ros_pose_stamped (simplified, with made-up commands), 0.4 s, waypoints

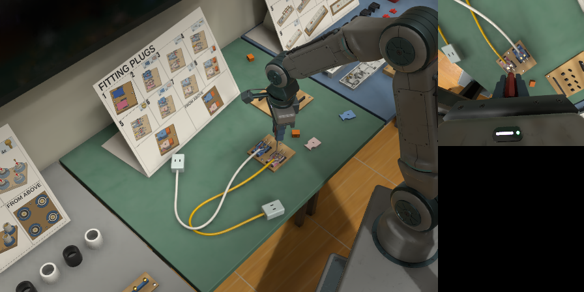R 449 -123 872, 0 -1 -100, 60 -80 1, 20. Base. Camera 147 788 1932, 30 -57 -76, -90 -44 -2
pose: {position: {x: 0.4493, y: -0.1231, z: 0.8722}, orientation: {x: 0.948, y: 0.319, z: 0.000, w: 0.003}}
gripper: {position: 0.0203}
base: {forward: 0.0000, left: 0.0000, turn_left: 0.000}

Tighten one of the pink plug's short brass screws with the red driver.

pose: {position: {x: 0.4501, y: -0.1238, z: 0.8711}, orientation: {x: 0.984, y: -0.177, z: -0.001, w: 0.002}}
gripper: {position: 0.0147}
